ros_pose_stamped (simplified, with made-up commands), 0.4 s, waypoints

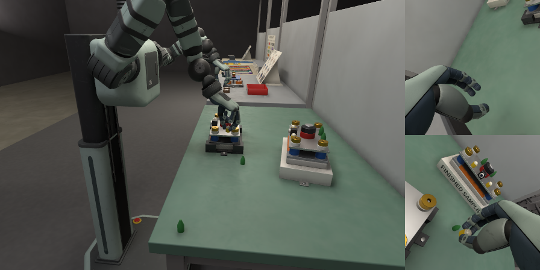R 420 -153 969, 0 -1 -100, 98 -21 0, 7, tips 13 29 104, 19 49 105, 4 50 105, -8 36 47. L 373 393 1017, 1 0 -100, -94 33 -1, 24, tips 13 -21 104, 20 -57 106, 5 -58 105, -8 -34 55. Base. Camera 429 -935 1248, -11 92 -37, 99 12 1
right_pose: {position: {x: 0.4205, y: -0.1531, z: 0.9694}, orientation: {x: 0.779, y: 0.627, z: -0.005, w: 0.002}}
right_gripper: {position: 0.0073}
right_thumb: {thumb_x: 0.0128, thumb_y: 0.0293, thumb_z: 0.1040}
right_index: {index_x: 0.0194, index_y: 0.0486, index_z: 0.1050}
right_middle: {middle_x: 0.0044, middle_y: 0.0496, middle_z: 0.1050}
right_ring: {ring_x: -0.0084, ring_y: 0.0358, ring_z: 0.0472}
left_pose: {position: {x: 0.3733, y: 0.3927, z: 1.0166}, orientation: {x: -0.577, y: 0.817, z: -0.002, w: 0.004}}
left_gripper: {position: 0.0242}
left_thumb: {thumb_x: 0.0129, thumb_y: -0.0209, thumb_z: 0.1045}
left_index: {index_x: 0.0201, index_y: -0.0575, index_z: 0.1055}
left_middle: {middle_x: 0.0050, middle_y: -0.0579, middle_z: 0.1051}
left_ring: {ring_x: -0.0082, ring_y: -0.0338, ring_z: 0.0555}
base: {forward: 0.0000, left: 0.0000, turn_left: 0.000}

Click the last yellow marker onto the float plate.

right_pose: {position: {x: 0.3799, y: -0.0694, z: 0.9768}, orientation: {x: 0.804, y: 0.594, z: -0.007, w: 0.002}}
right_gripper: {position: 0.0000}
right_thumb: {thumb_x: 0.0139, thumb_y: 0.0380, thumb_z: 0.1015}
right_index: {index_x: 0.0189, index_y: 0.0445, index_z: 0.1034}
right_middle: {middle_x: 0.0044, middle_y: 0.0439, middle_z: 0.1023}
right_ring: {ring_x: -0.0083, ring_y: 0.0358, ring_z: 0.0471}
left_pose: {position: {x: 0.3731, y: 0.3925, z: 1.0167}, orientation: {x: -0.577, y: 0.817, z: -0.002, w: 0.005}}
left_gripper: {position: 0.0244}
left_thumb: {thumb_x: 0.0131, thumb_y: -0.0210, thumb_z: 0.1040}
left_middle: {middle_x: 0.0049, middle_y: -0.0579, middle_z: 0.1051}
left_ring: {ring_x: -0.0082, ring_y: -0.0339, ring_z: 0.0550}
base: {forward: -0.0001, left: -0.0002, turn_left: 0.000}
